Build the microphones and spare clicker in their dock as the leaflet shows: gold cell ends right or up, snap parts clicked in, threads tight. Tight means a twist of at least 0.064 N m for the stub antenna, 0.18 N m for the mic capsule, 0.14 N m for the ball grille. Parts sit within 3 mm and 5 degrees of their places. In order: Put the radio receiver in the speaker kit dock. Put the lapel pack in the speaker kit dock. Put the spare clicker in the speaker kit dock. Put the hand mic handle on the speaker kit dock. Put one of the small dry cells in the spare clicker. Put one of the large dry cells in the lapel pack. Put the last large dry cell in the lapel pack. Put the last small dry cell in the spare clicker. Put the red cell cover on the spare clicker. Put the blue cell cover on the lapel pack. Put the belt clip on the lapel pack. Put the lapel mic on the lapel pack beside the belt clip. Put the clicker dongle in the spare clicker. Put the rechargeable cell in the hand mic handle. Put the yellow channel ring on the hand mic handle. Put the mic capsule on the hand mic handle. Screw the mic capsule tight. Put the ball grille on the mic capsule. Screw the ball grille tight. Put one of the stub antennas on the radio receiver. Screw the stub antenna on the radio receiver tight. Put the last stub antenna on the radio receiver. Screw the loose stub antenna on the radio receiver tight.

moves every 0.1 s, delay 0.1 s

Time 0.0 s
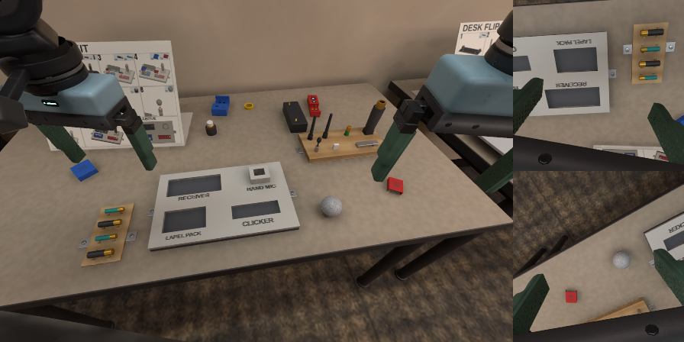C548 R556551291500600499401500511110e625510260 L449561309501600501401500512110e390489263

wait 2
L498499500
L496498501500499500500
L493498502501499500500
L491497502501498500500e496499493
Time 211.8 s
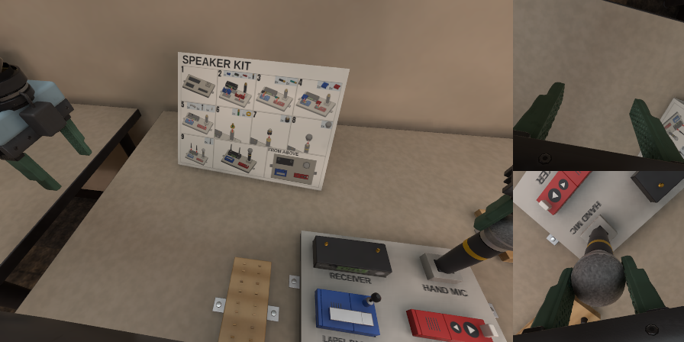C548 R595577286500600499436501577048e647538233 L425570313500600501512500599069e368534264

R501500500500556500500
R501500500500555499500
R501500500500556499500
R501500500500556499500
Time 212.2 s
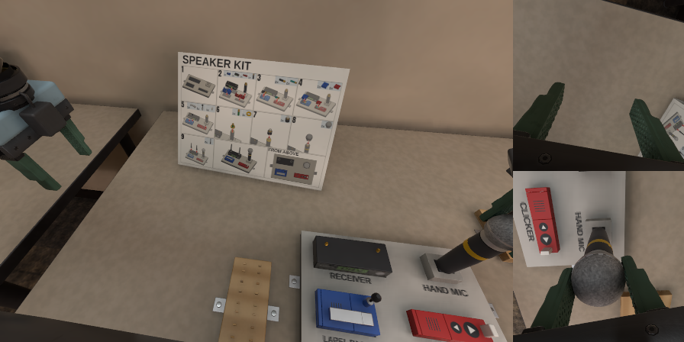C548 R595577286500600499515501599048e647538232 L425570313500600501512500599069e368534264

R501500500500555499500e501497499
R501500499500555499500
R501500499501556499500
R501500499500556499500
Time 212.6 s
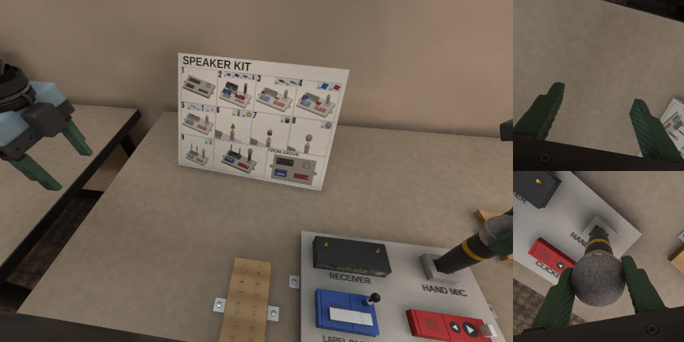C548 R595577286499600499583501555048e647538232 L425570313500600500512500599069e368534264

R500500499500555499500e501497500
R500500499500556499500
R500500499500556499500
R500500499500556499500
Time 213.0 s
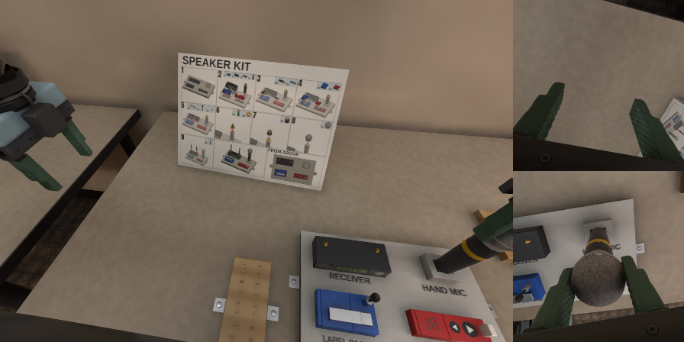C548 R595578287499600499597501475048e647537232 L425570313500600500512500599069e368534264

R500500499500555499500e500497499 Le501500500
R500500499500555499500
R500500499500556499500
R500500499500556499500
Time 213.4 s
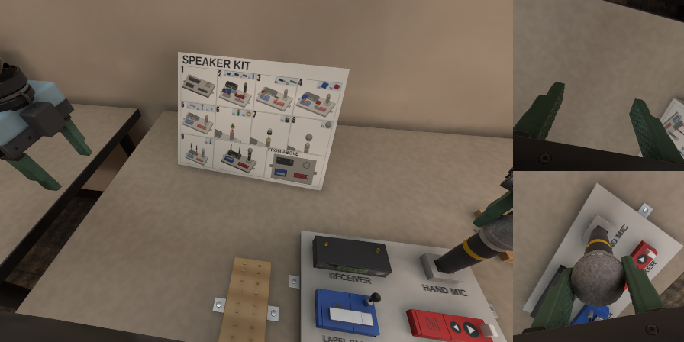C548 R595577286499600500547500411048e647536232 L425570313500600501512499599069e368534263

R500500499499555499500e500497501 Le500501500
R500500499499555499500
R500500499499552500500
R500500500499533500500
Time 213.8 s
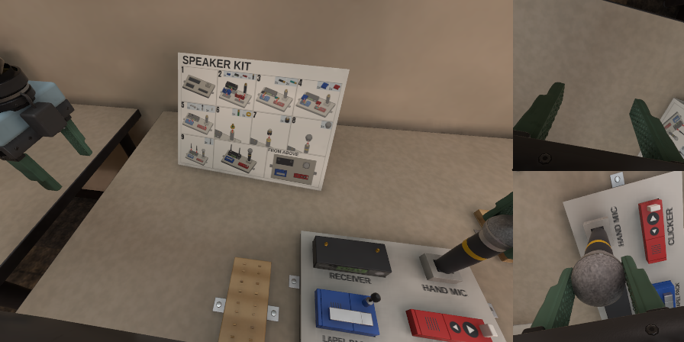C548 R595577286500600500468500405048e647536232 L425570313500600501512500599069e368534264

hold
hold
hold
R499500500499479500514
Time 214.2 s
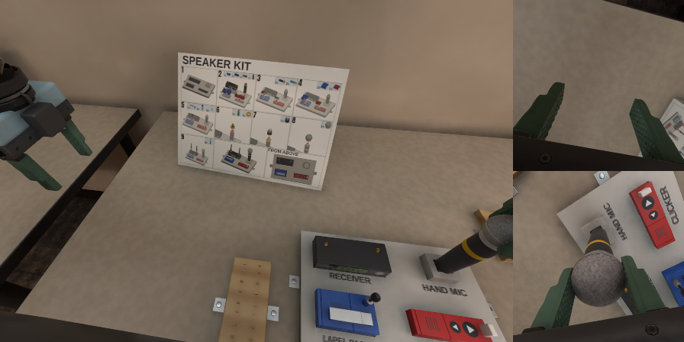C548 R595577286500600499459499409048e647536232 L425570313500600501512499599069e368534264

R499500500499457500500
R500500500499449500500e500498500 Le500500499
R501500500500448500500
R500499500500448500500
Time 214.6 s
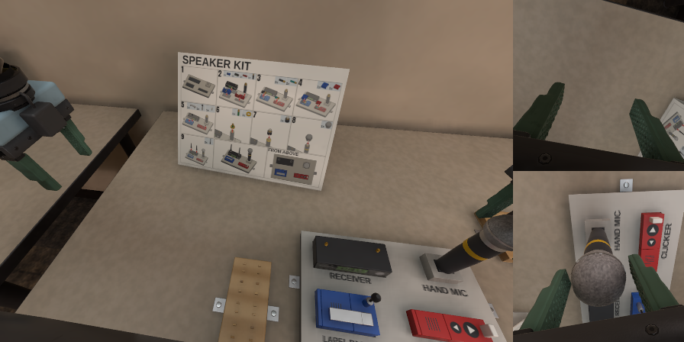C548 R595577286500600499527499404062e647535232 L425570313500600501512499599069e368534263

R500500500500448500500
R500500500500448500500
R500500499500449500500e500500500
R500500499499449500500
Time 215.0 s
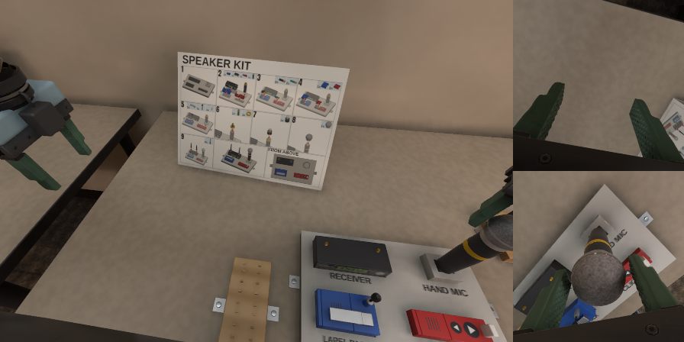C548 R595577286500600499587500450062e647537232 L425570313500600501512499599069e368534264

R500500500499448500500
R500501501500448500500
R500500501500449501500e501499499
R500500500500449500500
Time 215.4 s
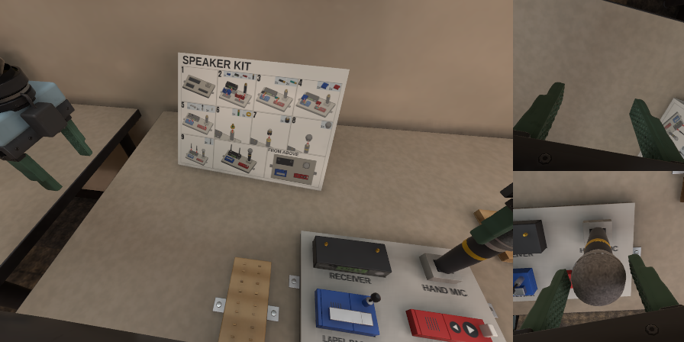C548 R595578286500600499597501525062e647537232 L425570313500600501512499599069e368534264

R500500500500448500500
R500500499499448500500
R500500500500448500500
R500500500500448501500e501499499
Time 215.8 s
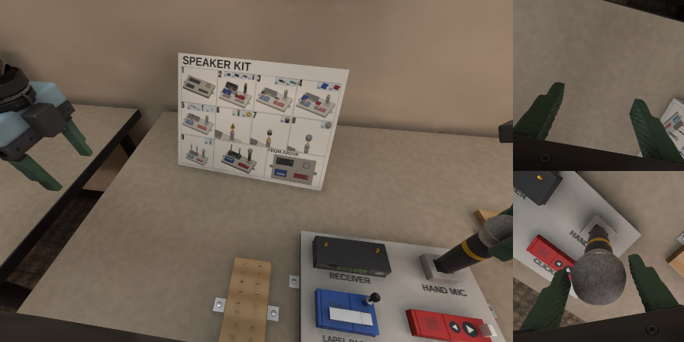C548 R595578286500600499552501586062e647538233 L425570313500600501512500599069e368534264

R500500500500448500500
R500499500500448500500
R500500500499449500500
R500500500499448500500
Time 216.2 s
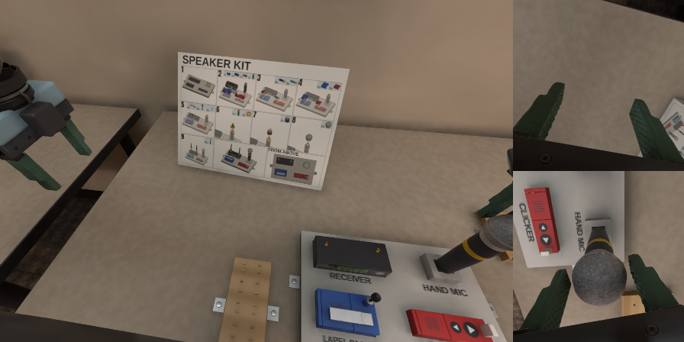C548 R595577286500600499476501597062e647538233 L425570313500600501512499599069e368534264

R500500500500456500460e501498499
R500500500500493500460
R500500500500533500460
R500501500500552500460
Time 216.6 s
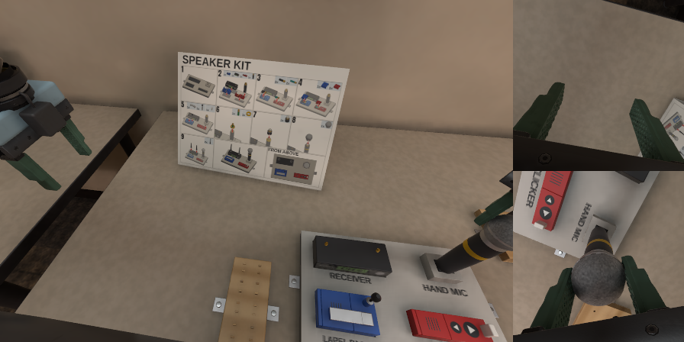C548 R595577286500600499464501593048e647538233 L425570313500600501512499599069e368534263

R500500500500556500490
R500500500500556500490e501498499
R500500500501556500490
R500500500501556499500
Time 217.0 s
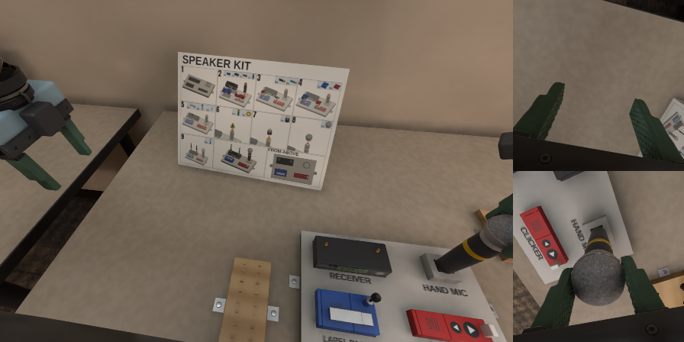C548 R595577286499600499545501589047e647537232 L425570313500600501512499599069e368534263

R500500500500556499500
R500500500501555499500e501497499
R500500499501555499500
R501500499500556499500
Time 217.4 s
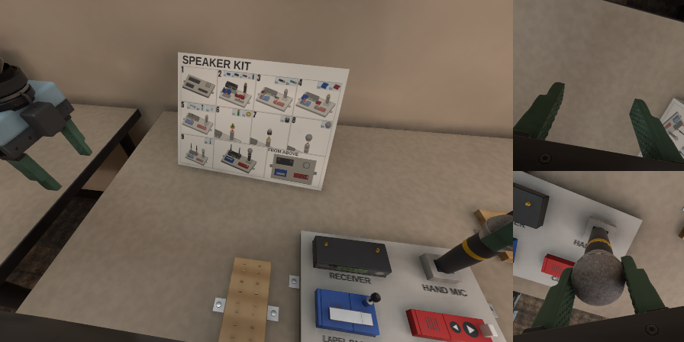C548 R595577286499600499597501526047e647537232 L425570313500600501512499599069e368534264

R500500499500556499500
R500500499500555499500e500497500 Le500500499
R500500499500555499500
R500500499500556499500
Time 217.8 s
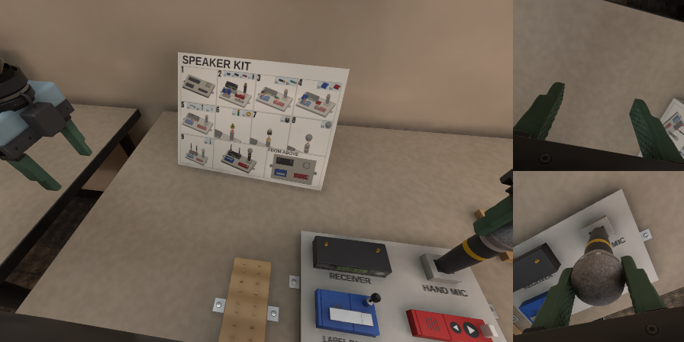C548 R595577286499600500584501446047e647536232 L425570313500600500512500599069e368533263

R500500499499554499500
R500500499499543499500
R500500499499532499500e500497502
R500500499499526499500 Le500503501
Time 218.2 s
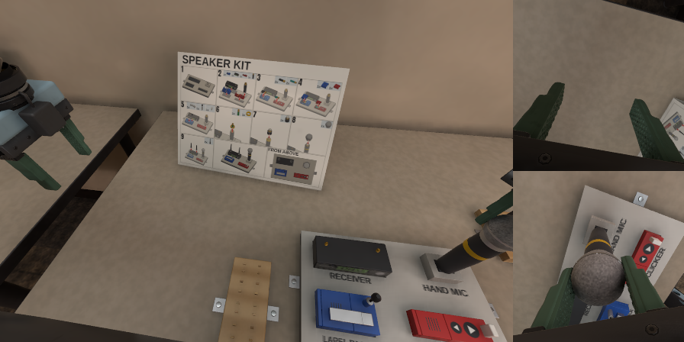C548 R595577286499600500534500406047e647537232 L425570313500600501512500599069e368534263

R500500499499525499500e499498501
R500500499499525500500
R500500500499525500500
R500500500499524500500
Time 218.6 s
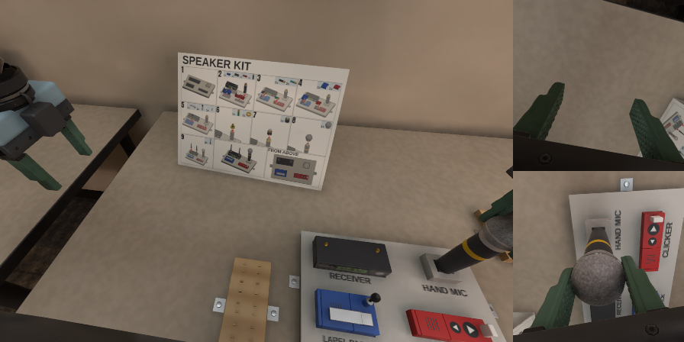C548 R595577286500600500497500400047e647536232 L425570313500600501512499599069e368534264

R500500499500525500500
R500500499500525500500
R500500500500499500500
hold
